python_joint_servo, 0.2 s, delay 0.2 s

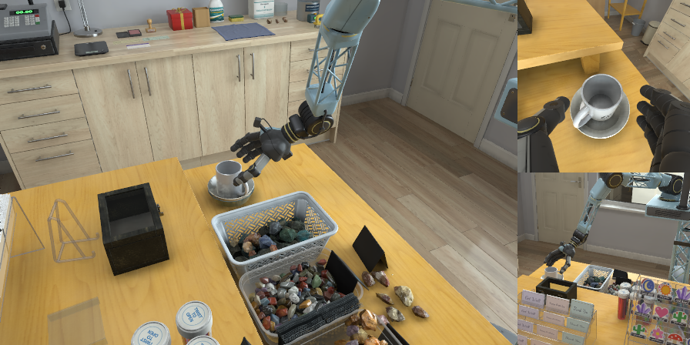R joints -53 76 -22 94 146 51 -61, 664 570 116, 33 71 -62, 91 -41 2, 119, tips 0 -72 176, 30 70 178, 0 70 178, -30 75 178. Torso joints 764. Camera -246 899 767, 75 -32 -57, -39 -92 0
arm.servo_j([-0.934, 1.331, -0.382, 1.644, 2.545, 0.891, -1.068])
arm.gripper.move(0.119)
arm.move_thumb(0.000, -0.072, 0.176)
arm.move_index(0.030, 0.070, 0.178)
arm.move_middle(0.000, 0.070, 0.178)
arm.move_ring(-0.030, 0.075, 0.178)
torso.move(0.764)

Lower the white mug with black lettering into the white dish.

arm.servo_j([-0.938, 1.203, -0.410, 1.815, 2.502, 0.944, -1.084])
arm.gripper.move(0.125)
arm.move_thumb(0.000, -0.074, 0.176)
arm.move_index(0.030, 0.073, 0.178)
arm.move_middle(0.000, 0.073, 0.178)
arm.move_ring(-0.030, 0.073, 0.178)
